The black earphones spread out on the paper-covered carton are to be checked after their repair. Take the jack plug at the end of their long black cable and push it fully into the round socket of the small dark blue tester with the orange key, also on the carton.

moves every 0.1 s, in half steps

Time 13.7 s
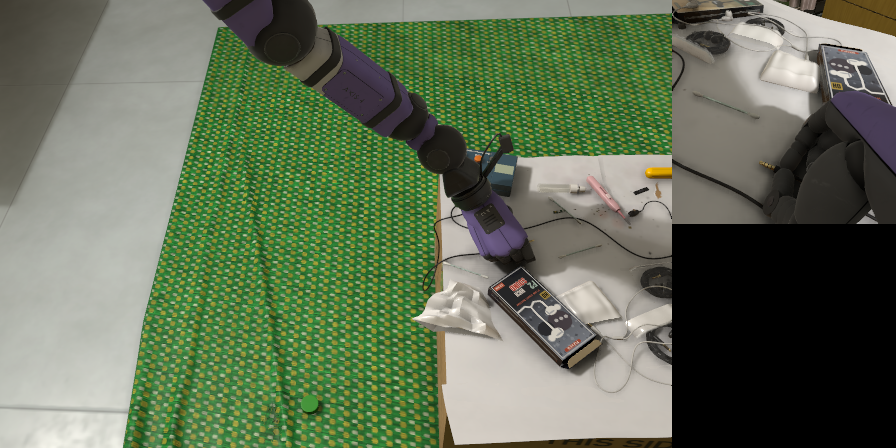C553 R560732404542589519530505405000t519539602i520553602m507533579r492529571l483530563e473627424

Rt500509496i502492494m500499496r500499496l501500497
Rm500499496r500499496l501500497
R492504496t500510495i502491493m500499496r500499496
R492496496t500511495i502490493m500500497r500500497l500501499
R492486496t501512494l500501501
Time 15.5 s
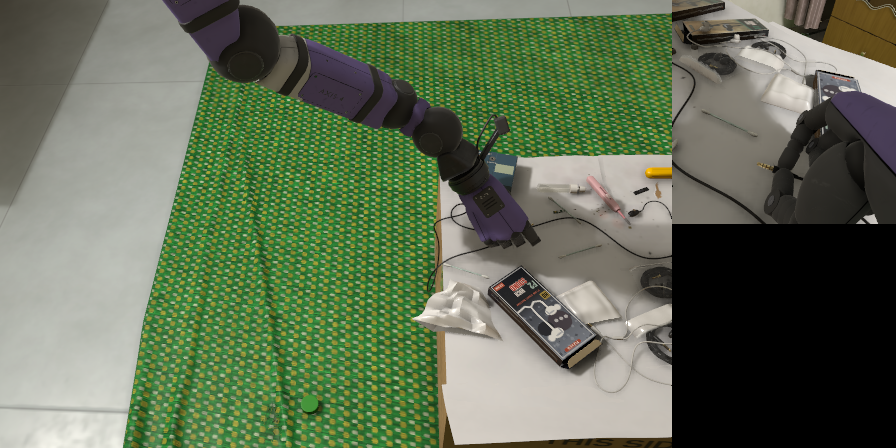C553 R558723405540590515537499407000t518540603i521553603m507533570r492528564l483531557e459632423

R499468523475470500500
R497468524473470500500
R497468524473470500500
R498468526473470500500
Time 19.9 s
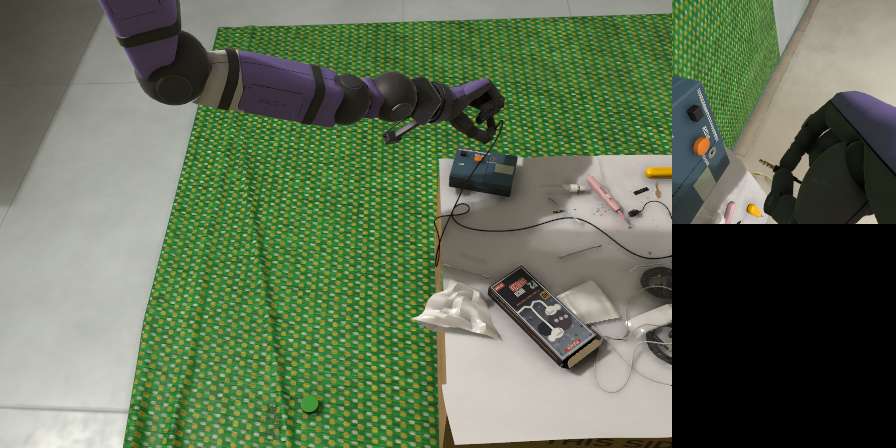C553 R554707446574560469535505594000t518540603i520553603m507532570r492528564l483531557e436636419

R502518499490480501500
R504522499490476501500
R504526499488472502500
R503526497487470500500
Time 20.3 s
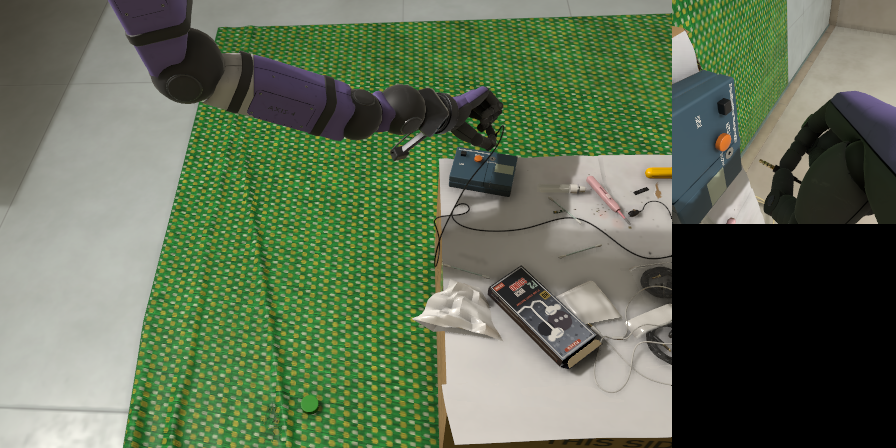C553 R555711446578559478518513597000t518540603i520553603m507532570r492528564l483531557e441636419

R501526497487470500500
R501526497488474502500i501494497
R502522499490478501500
R503516501492482501500
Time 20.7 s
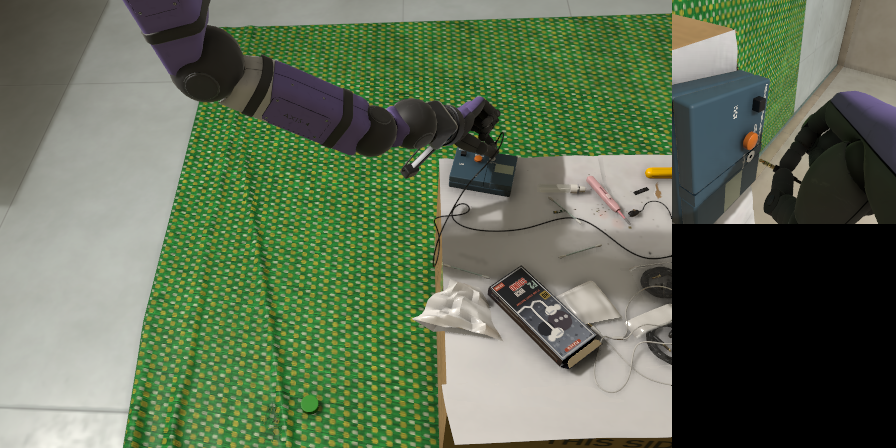C553 R555716446581557487501521598000t519540603i520553603m507532570r492528564l483531557e448635418

hold
Rt500508496i502492494
R500500500
hold
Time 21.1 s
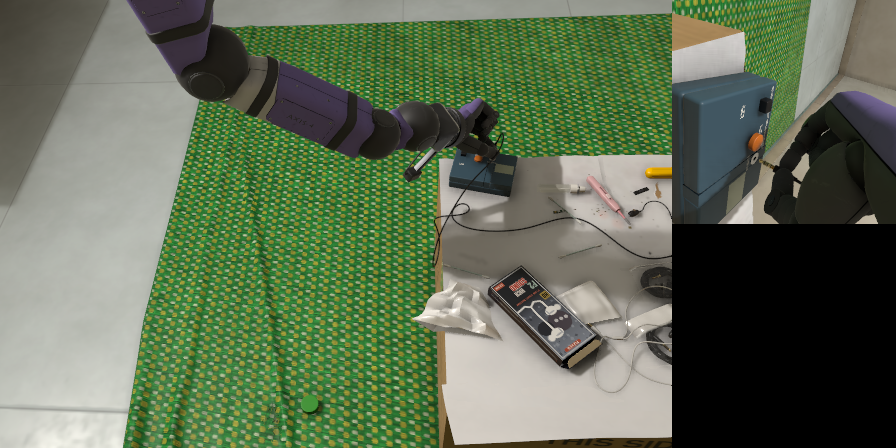C553 R555716446581557489498522598000t518540604i520553603m507532570r492528564l483531557e450635418

hold
hold
R497502499
R495504497
R495504497
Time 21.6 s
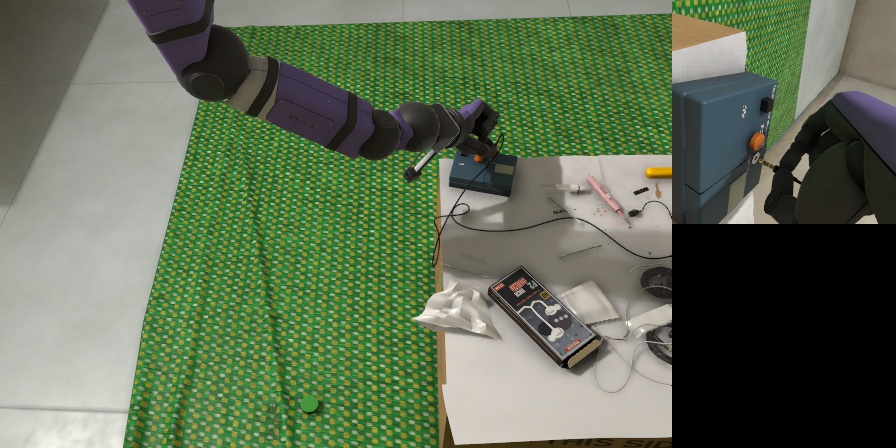C553 R555717446581557489498522598000t518540604i520553603m507532570r492528564l483531557e449635418

hold
R499502498
hold
hold
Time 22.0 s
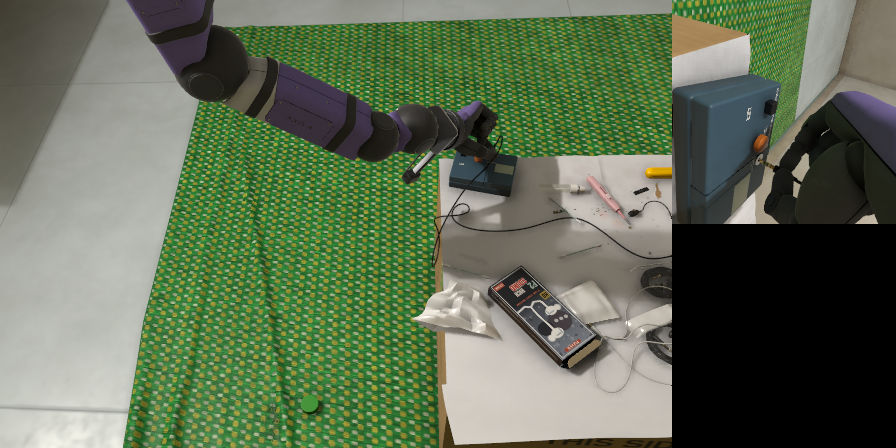C553 R554717446581557489498522598000t518540604i520553603m507532570r492528564l483531557e449635417

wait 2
R501500502
R501500504
hold
R503502501
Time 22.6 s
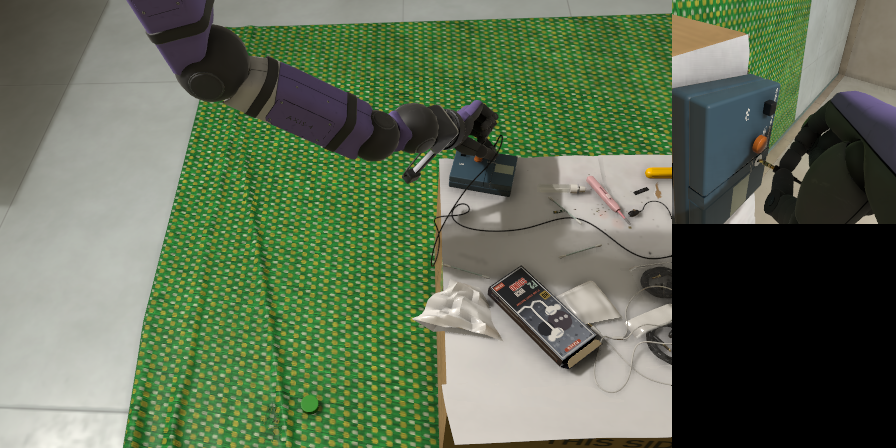C553 R555717446581557489498522598000t518540604i520553603m507532570r492528564l483531557e450635418

R503502501
hold
R501500502501500497500
R498502501504500492500
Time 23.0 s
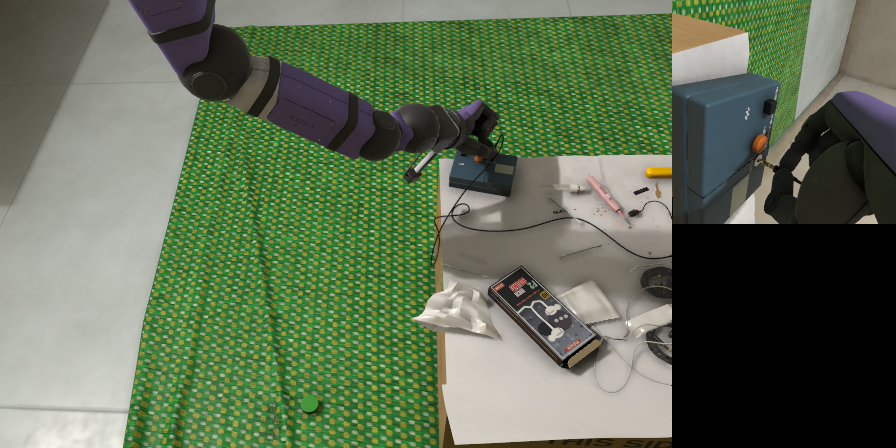C553 R555717447582557489498522598000t518540604i520553603m507532570r492528564l483531557e450635418

R497502497506500487500
R496502495512500484500
R494502496513500481500
R495502497512498479500
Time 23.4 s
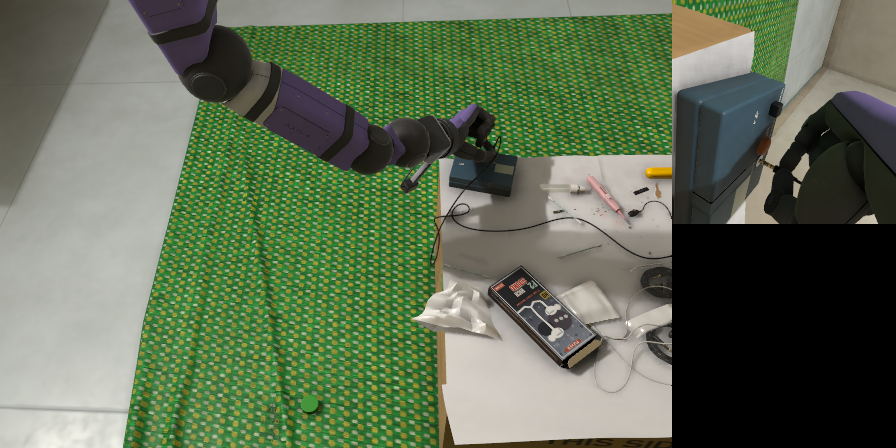C553 R555717446587549492500515599000t518540604i520553603m507532570r492528564l483531557e451634417

R495502497509500482500
R497502499507500489500
R500500500499500503500
hold
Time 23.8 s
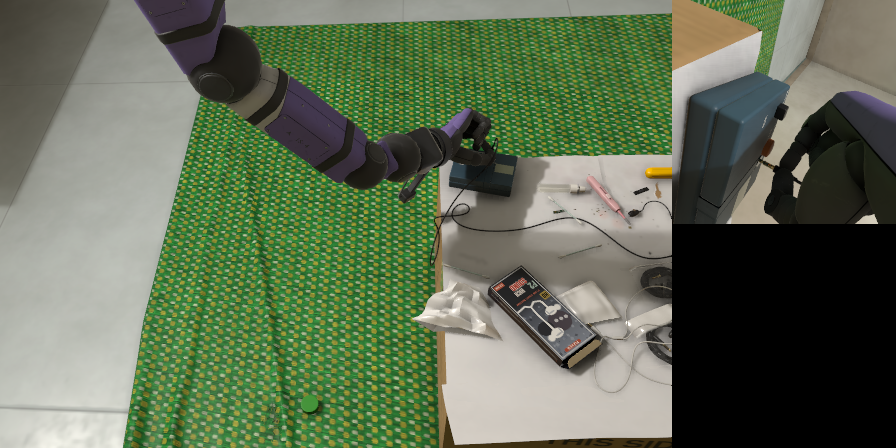C553 R554717446590542494501511599000t518540604i520553603m507532570r492528564l483531557e453634416

R499500503
hold
hold
hold
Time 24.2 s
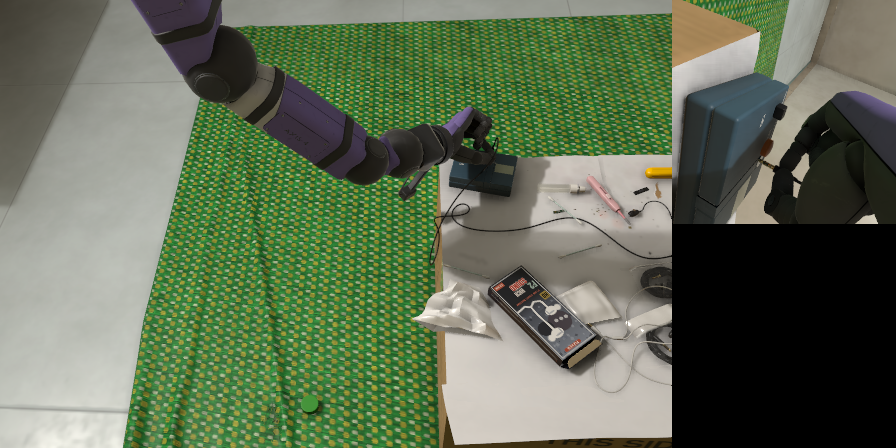C553 R554718446590544494501512599000t518540604i520553603m507532570r492528564l483531557e452634416

hold
R500498500
hold
R503498501501500497500
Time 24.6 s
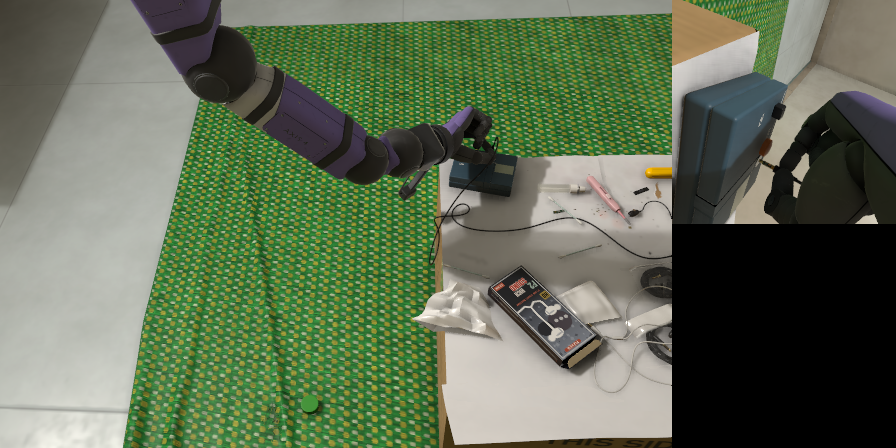C553 R554717446590544494501512599000t518540604i520553603m507532570r492528564l483531557e452634416

R504500501503500495500
R506500500504500494500
R503502501504500494500
R501502502
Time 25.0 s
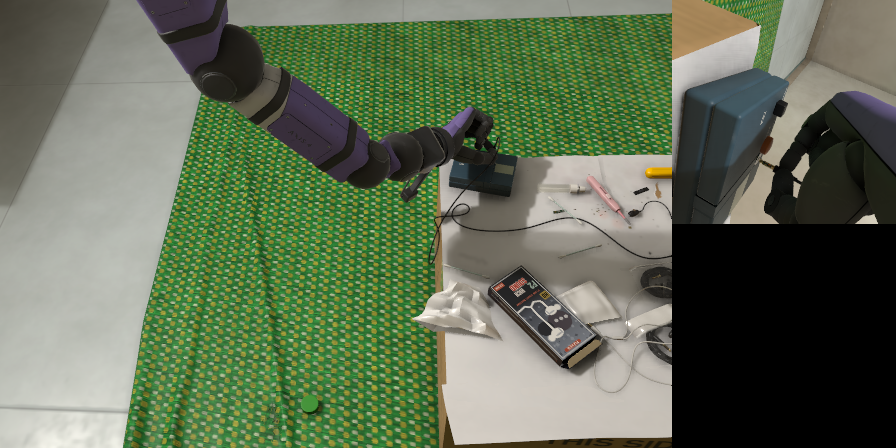C553 R555717446591541495501510600000t518540604i520553603m507532570r492528564l483531557e455634415

R501502502501500497500
hold
R500504500
hold
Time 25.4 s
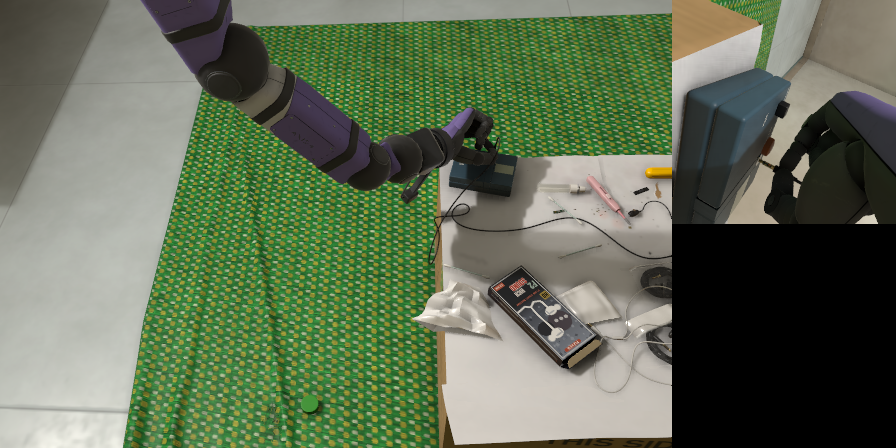C553 R555718447592540495502509600000t518540604i520553603m507532570r492528564l483531557e457633415

R498504501
hold
R500504500
hold
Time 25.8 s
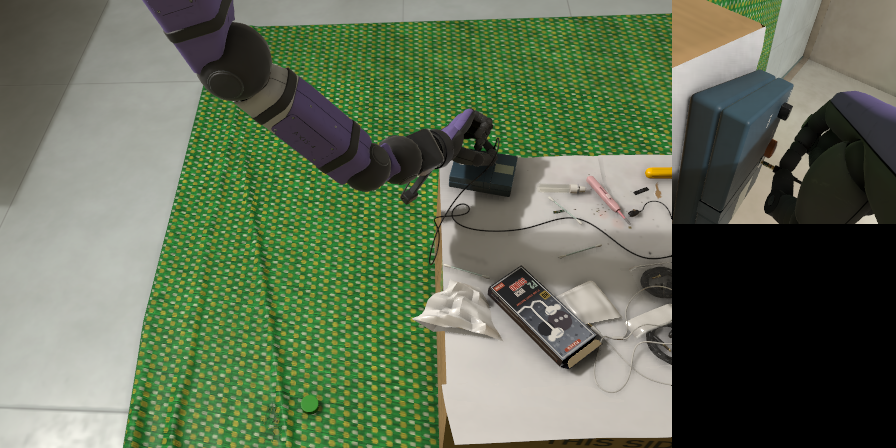C553 R555718447592540495501509600000t518540604i520553603m507532570r492528564l483531557e458633415

R500500500
Rt501510494i502491493
hold
hold
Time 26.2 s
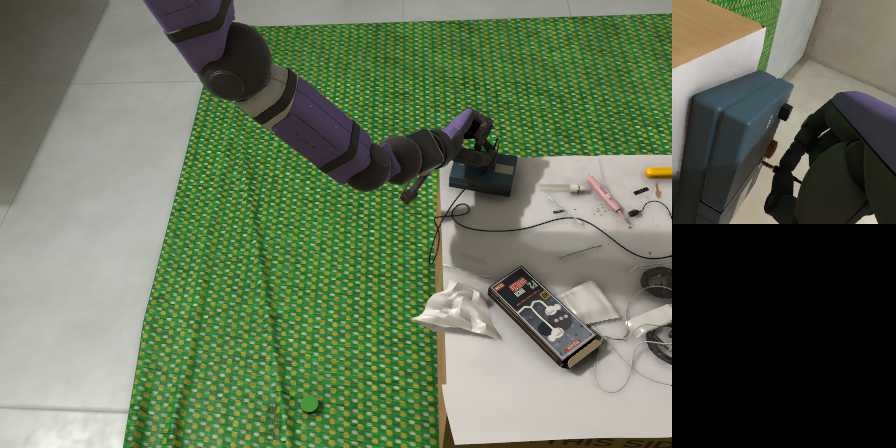C553 R555718447592540495501509600000t518540604i520553603m507532570r492528564l483531557e458633415

hold
hold
Rt501509494
Rt500508495i501492494
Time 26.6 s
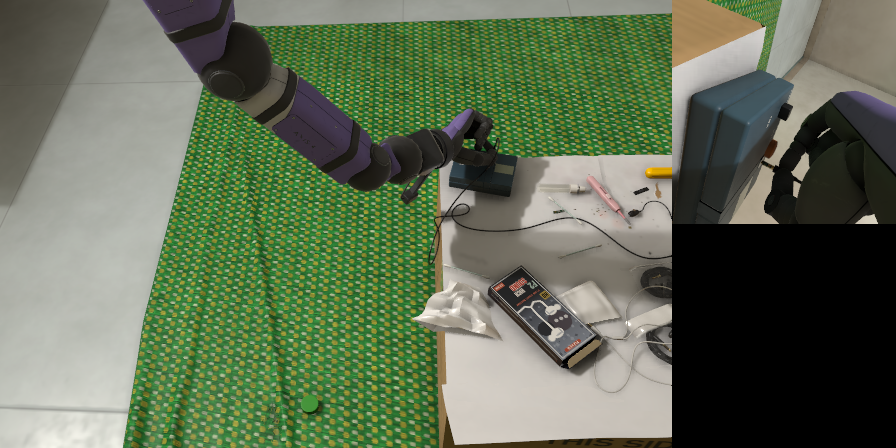C553 R555718447592540495501509600000t518540604i520553603m507532570r492528564l483531557e458633415

R497502499
R497506499i501492494
Rt501509494i500492494
R499506496t502510493i500490493
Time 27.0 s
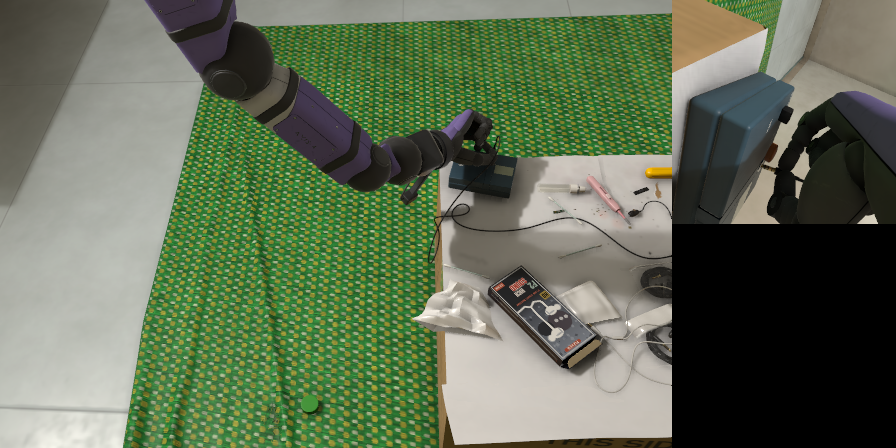C553 R555719447592540495501509600000t516540604i520553603m507532570r492528564l483531557e458633415

R497506499t503512492i502488491
Rt503511493i502490492
Rt503513492i502489491
R497504499t503514490i502487490
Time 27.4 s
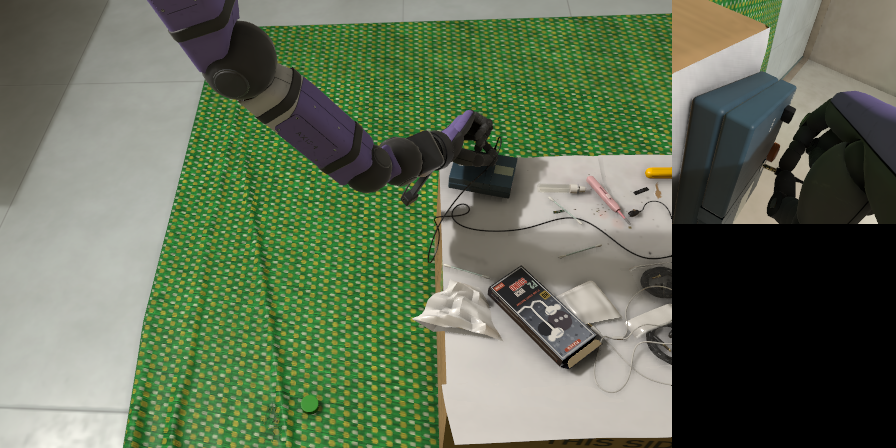C553 R555719447592540495501509600000t516540604i520553603m507532570r492528564l483531557e459632415

Rt504516489i503486489
R497502499t504517487i503485487
hold
hold
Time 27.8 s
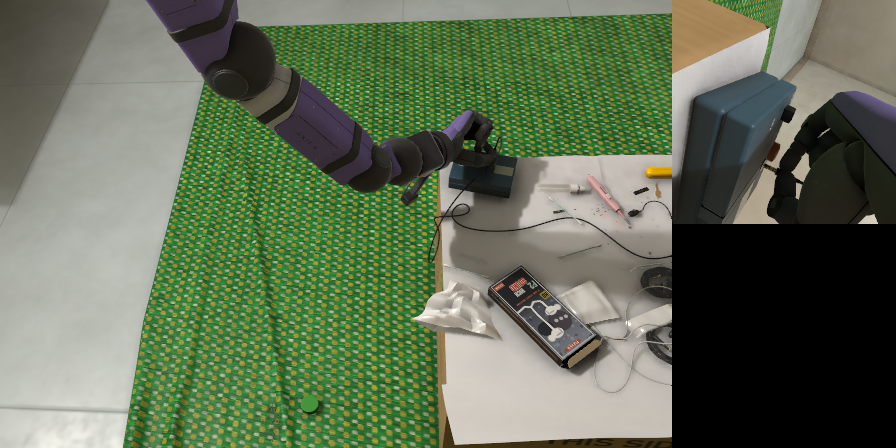C553 R555719446592540495501509600000t516540604i520553603m507532570r492528564l483531557e459633415

hold
hold
hold
hold
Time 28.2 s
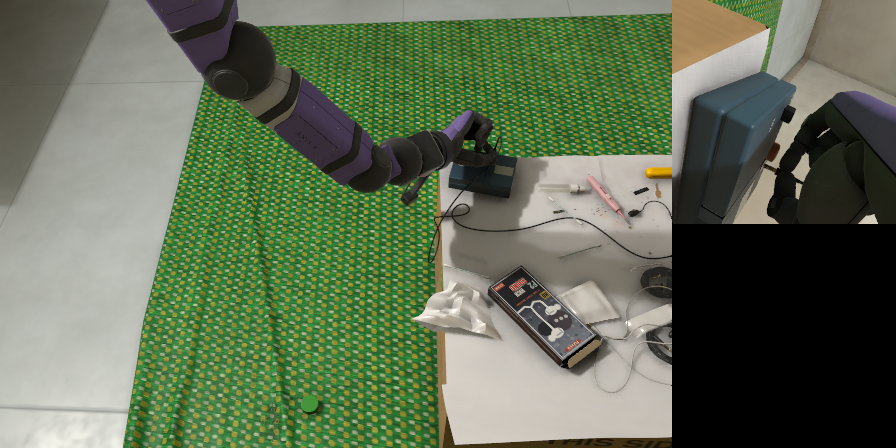C553 R555719446592540495501509600000t516540604i520553603m507532570r492528564l483531557e459633415

hold
hold
R497502499504502499500
R497502499506504500500
R499502498508506499500
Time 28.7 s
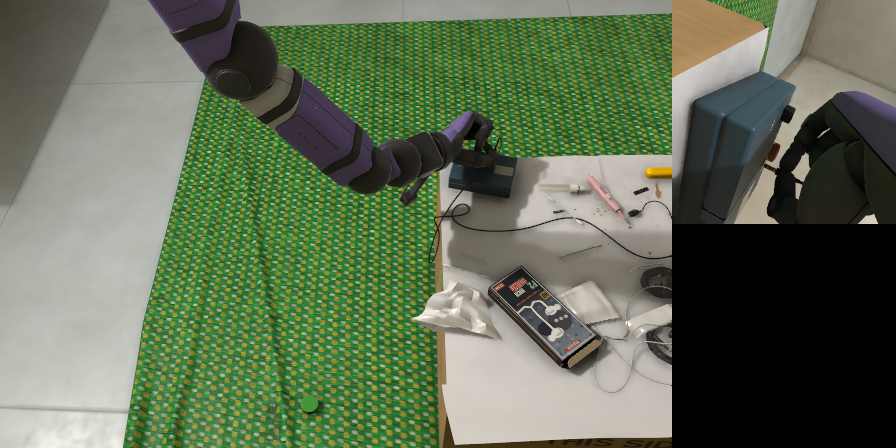C553 R555719446592540495503507600000t516540604i520553603m507532570r492528564l483531557e460632415

R497504499508506499500
R497504499506504500500
R497504499504504501500
hold
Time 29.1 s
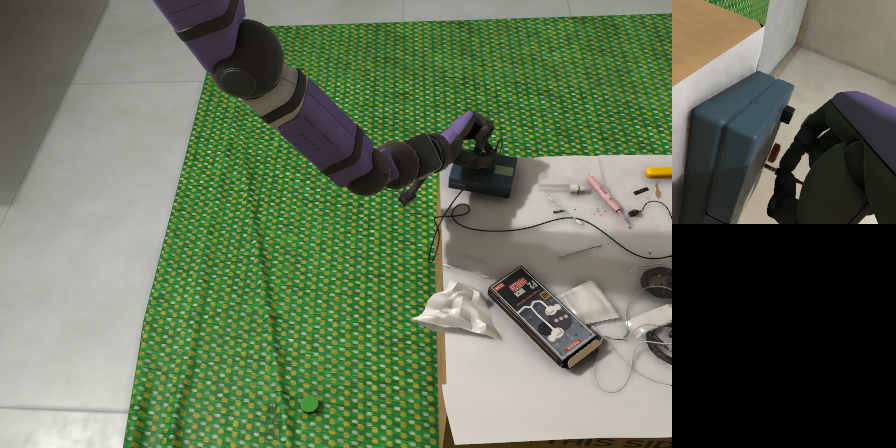C553 R555719446592540493506502600000t516540604i520553603m507532570r492528564l483531557e462632414

R496506501
R500500500
hold
hold
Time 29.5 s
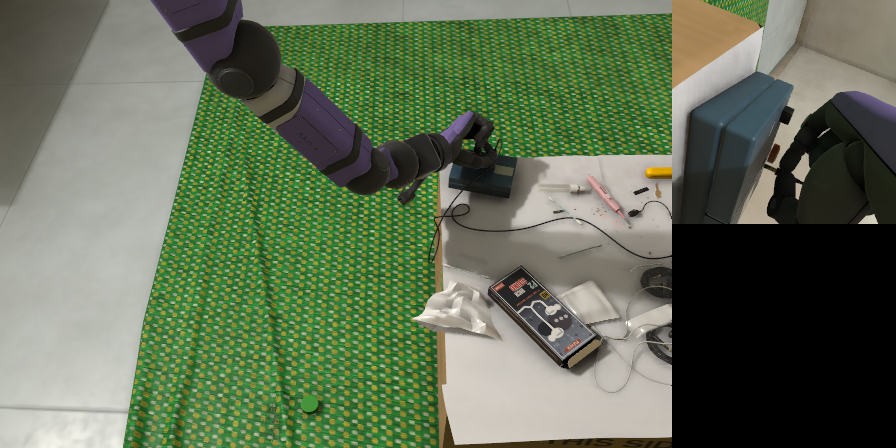C553 R555719446591540493507502600000t516540604i520553603m507532570r492528564l483531557e461632415

hold
hold
hold
hold
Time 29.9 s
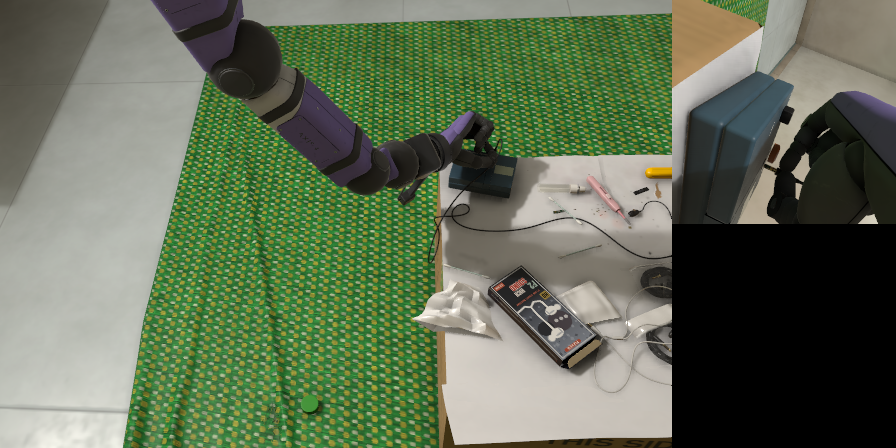C553 R555719446591540493507502600000t516540604i520553603m507532570r492528564l483531557e461632415

hold
hold
R497500499
hold
R497502499
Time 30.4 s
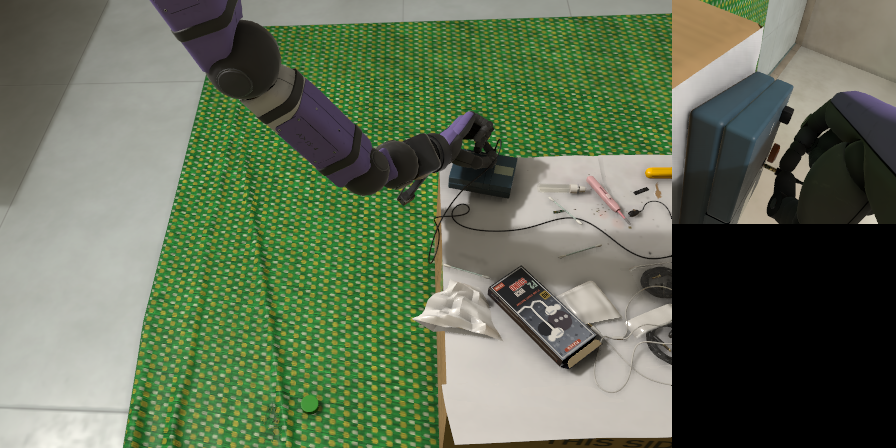C553 R555719446591540493507502600000t516540604i520553603m507532570r492528564l483531557e460632415

R497502499
R497504499
R496504499
hold
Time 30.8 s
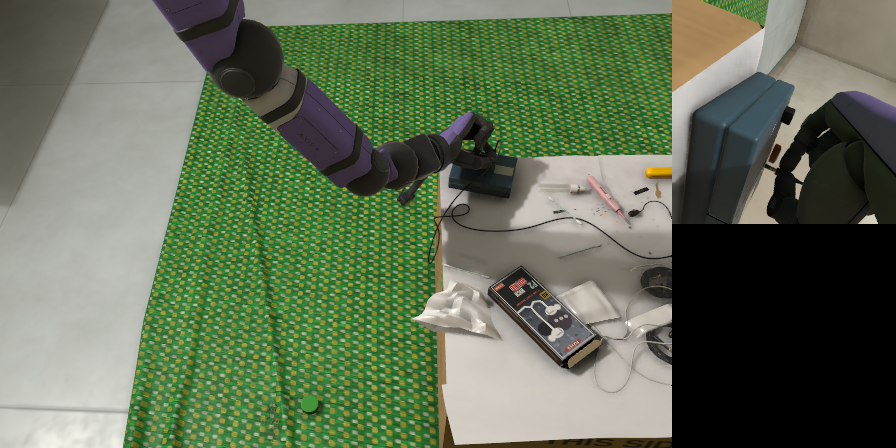C553 R555719446592540493507502600000t516540604i520553603m507532570r492528564l483531557e461632414

R496506499
hold
R500500500
hold
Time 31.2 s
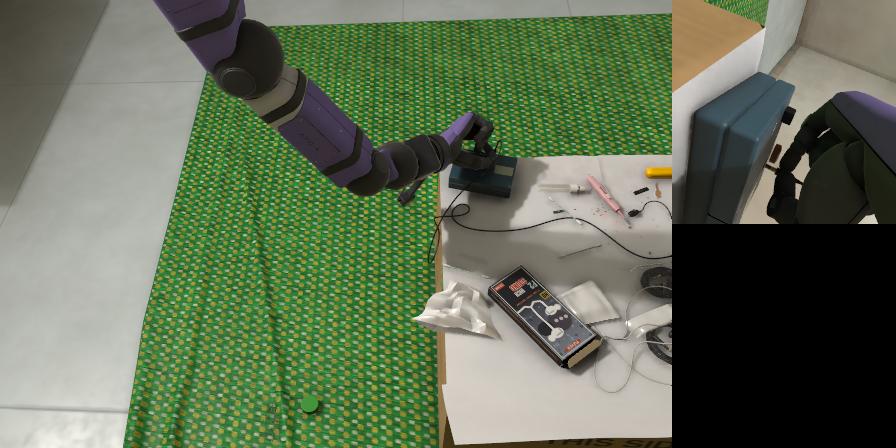C553 R555719446591540493507502600000t516540604i520553603m507532570r492528564l483531557e462632414

hold
hold
hold
hold
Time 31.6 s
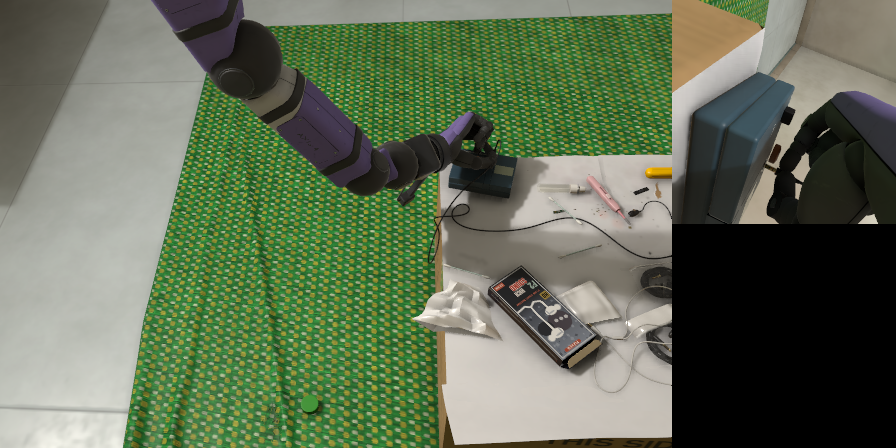C553 R555719446591540493507502600000t516540604i520553603m507532570r492528564l483531557e461632415

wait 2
R497502499
R496502499
R496504499
R496506499
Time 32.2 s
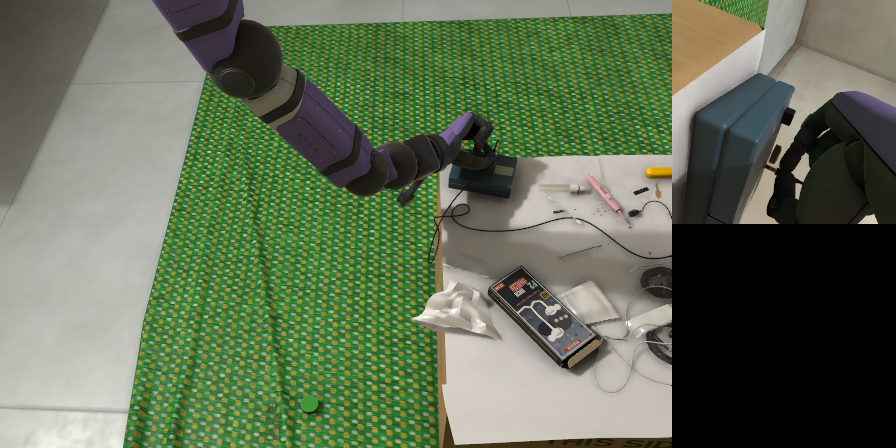C553 R555719446592540493507502600000t516540604i520553603m507532570r492528564l483531557e461632414

R496506499
R496508499
hold
hold
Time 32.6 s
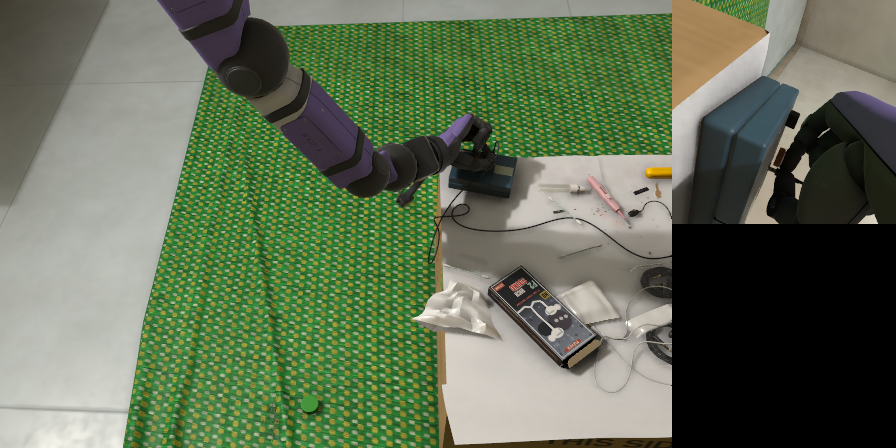C553 R555720446591540493507502600000t516540604i520553602m507532570r492528564l483531557e463631414

Rt503516489i503486489
Rt504518487i504485488
hold
hold
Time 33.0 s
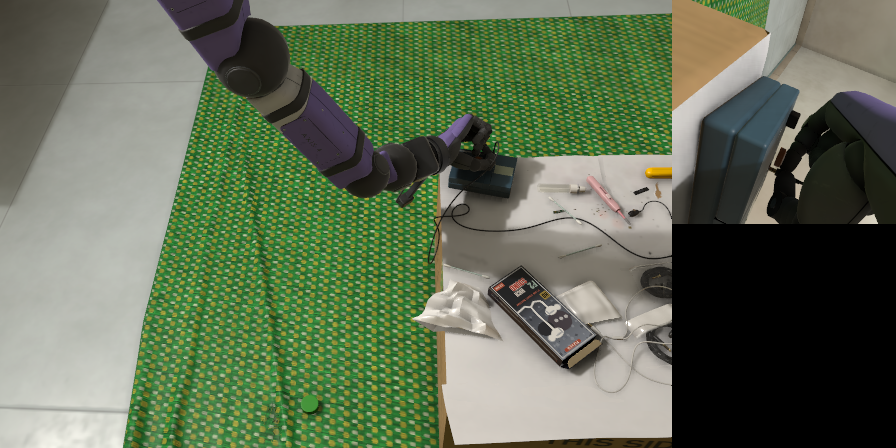C553 R554720446591540493507502600000t516540604i520553602m507532570r492528564l483531557e464631414

R500498500t504516489i503487490m500500501r500501500l501500502
R500496500501500502500t502508496i501495496m500500503r500500503l501500506
R500494500500498513500t502498500i499505501m500502509r500502510l500501511
R503492501500498525500t501494500i499509502m500502510r500501508l500501508
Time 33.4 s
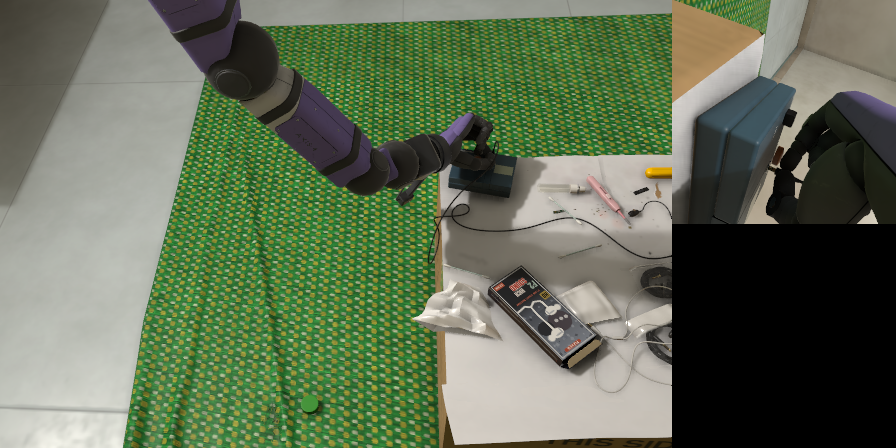C553 R554720446589545494506503600000t517540604i519555603m507533576r492529572l482531564e460632415

R504490501500498534500t501493500i499509502
R504492501500498538500i499505501r499501503l500501502
R508496498500498540500t500498500m499501503r499501503l500501502
R508498498500498540500m499501503l500501502
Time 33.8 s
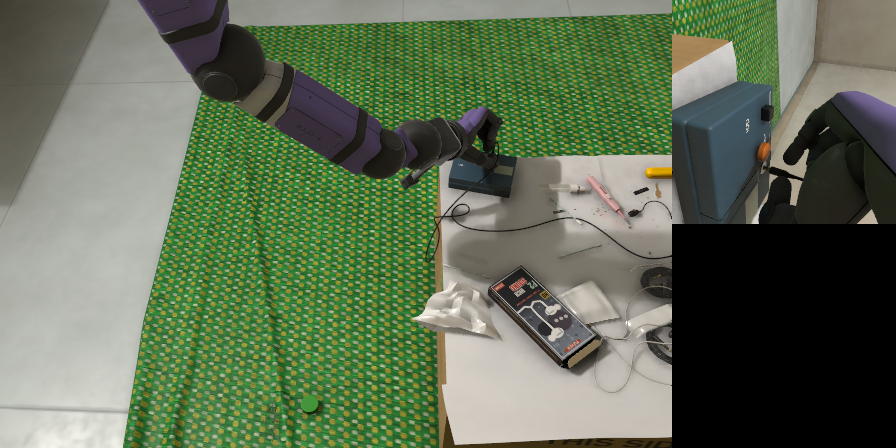C553 R555719446575566495504503600000t518534604i518562604m506535582r491531576l482532567e455633415

R504500499500498532500m500501503r500501502l500501502
Rm500501503l500500502
Rm500501503
R498502501t500501500l500500502
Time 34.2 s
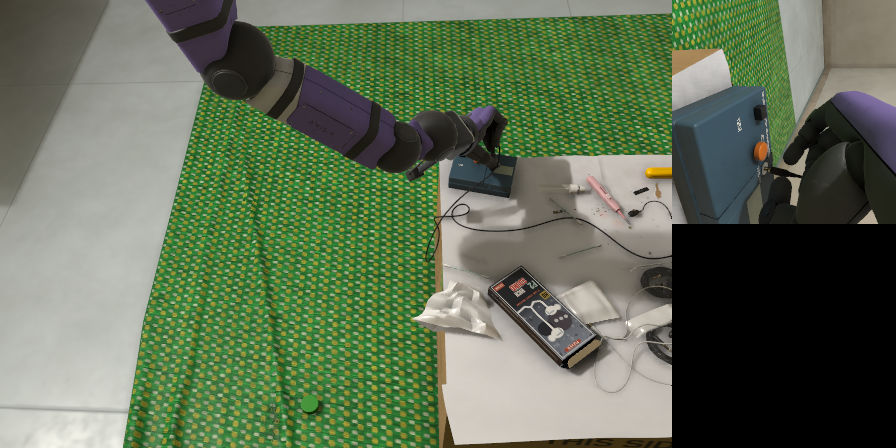C553 R554720446567574496502504600000t518534604i518562604m506536586r491531578l482532569e459633415

Rt500505500i501496499l500500502
hold
Ri501496499
Rt500502500i500496499
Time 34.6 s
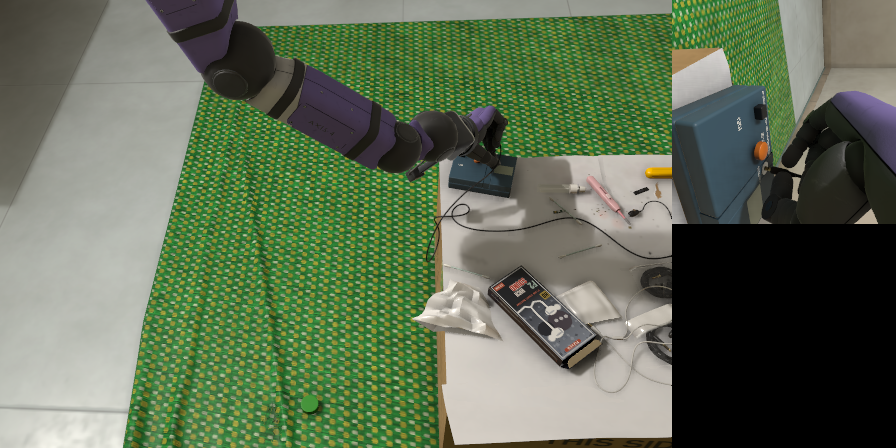C553 R555720446567574496502504600000t518538604i519558603m506536586r491532578l482532570e459633415

Ri500496499
Rt500499500i500496499
Ri500500501
Rt501503498i501497498m500500499r500499498l501500499
Rt501506497i501495497m500498496r500499496l502499496
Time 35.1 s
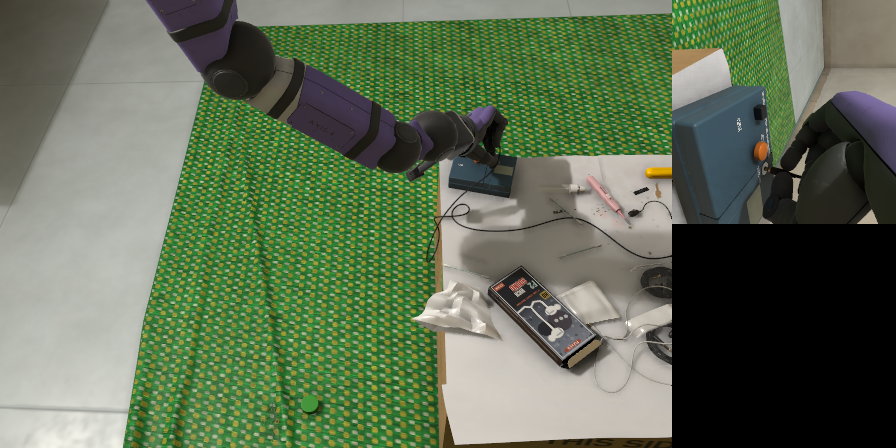C553 R555720446567574496502504600000t518538604i520555603m506536586r491531578l482532570e459633415

hold
Rt500504498m500498496r500499496l502499496
Rt500504498m500498496r500499496l501499496
Rm500499496r500499496l501499496
Rt500504498m500499496r500499496l501499496
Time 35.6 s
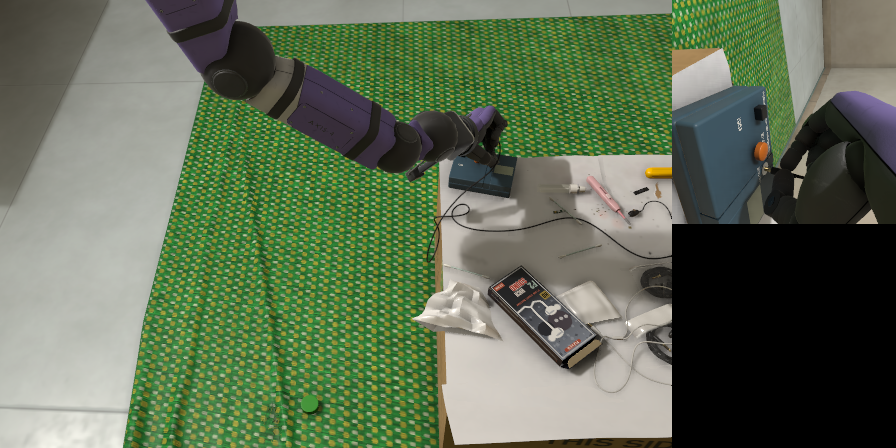C553 R555720446567574496502504600000t518540603i520554602m507533579r492530572l483530562e459633415

Rm500499496r500499496l501500497
Rm500499496r500499496l501500497
Rm500499496r500499496
Rt500506497i501495497m500499496r500499496l500501499
R500502500t501507496i502493496m500500496r500500496l500501499
R498504501l500501499
